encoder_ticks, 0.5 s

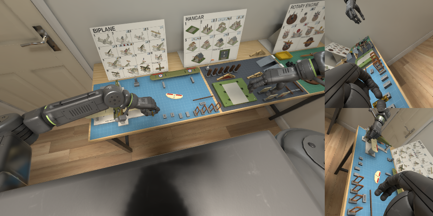R joints 72 114 -81 113 129 -66 -72, 301 -450 1045, 0 0 -100, 50 87 0, 50, tips 13 8 104, 20 70 105, 5 70 105, -8 34 55, -18 33 50. L joints 60 39 -86 115 87 -41 -22, 357 -24 919, -13 -21 -97, -4 98 -21, 0, tips 15 -30 91, 16 -46 92, 6 -37 54, -8 -34 49, -18 -34 45. Torso joints 773. Base. Head -12 62. Camera 116 -16 1424, 46 -10 -88, -22 -98 0
2872,3350,1127,3330,3519,1299,1229,50,13,8,104,20,70,105,5,70,105,-8,34,55,-18,33,50,2726,2496,1066,3353,3032,1586,1793,0,15,-30,91,16,-46,92,6,-37,54,-8,-34,49,-18,-34,45,773,0,0,2048,1906,2751

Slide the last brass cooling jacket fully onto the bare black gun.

2872,3349,1127,3328,3518,1298,1229,50,13,8,104,19,71,105,5,70,105,-8,34,55,-18,33,50,2608,2798,1204,3399,3393,1535,1369,0,15,-35,89,17,-41,90,6,-37,54,-8,-34,49,-18,-34,45,773,0,0,2048,1907,2750
